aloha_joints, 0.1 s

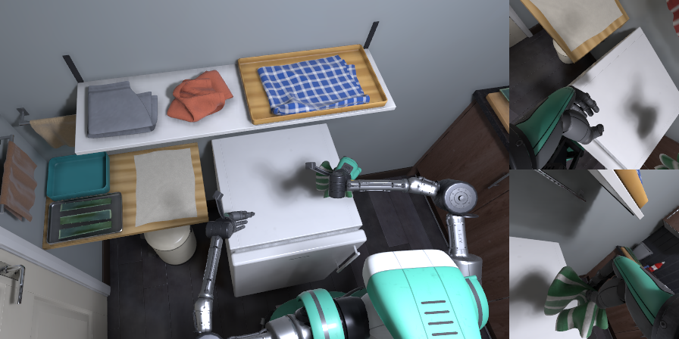R joints 129 10 -104 92 78 -107 118, 520 -21 255, 16 -14 -98, 69 -69 21, 2, tips 16 34 125, 21 51 126, 4 51 126, -13 47 122, -28 49 109. L joints 42 103 -34 117 114 -57 99, 455 324 176, 22 -84 -49, -36 -54 76, 24, tips 15 -27 124, 21 -66 125, 4 -66 125, -12 -67 121, -27 -69 109. Torso joints 235. Base. Camera 19 432 1360, 45 -13 -88, -19 -98 4
[0.737, 1.803, -0.595, 2.035, 1.995, -0.997, 1.732, 0.25, 0.015, -0.027, 0.124, 0.021, -0.066, 0.125, 0.004, -0.066, 0.125, -0.012, -0.067, 0.121, -0.027, -0.069, 0.109, 2.257, 0.174, -1.816, 1.604, 1.362, -1.864, 2.055, 0.02, 0.016, 0.034, 0.125, 0.021, 0.051, 0.126, 0.004, 0.051, 0.126, -0.013, 0.047, 0.122, -0.028, 0.049, 0.109, 0.235, 0.000, 0.000, 0.000]

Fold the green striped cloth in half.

[0.737, 1.803, -0.595, 2.036, 1.995, -0.997, 1.733, 0.25, 0.015, -0.027, 0.124, 0.021, -0.067, 0.126, 0.004, -0.067, 0.126, -0.012, -0.067, 0.121, -0.027, -0.069, 0.109, 2.302, 0.234, -1.816, 1.711, 1.294, -1.821, 2.001, 0.00, 0.016, 0.048, 0.121, 0.020, 0.043, 0.123, 0.004, 0.047, 0.124, -0.012, 0.048, 0.121, -0.028, 0.049, 0.109, 0.235, 0.000, 0.000, 0.000]
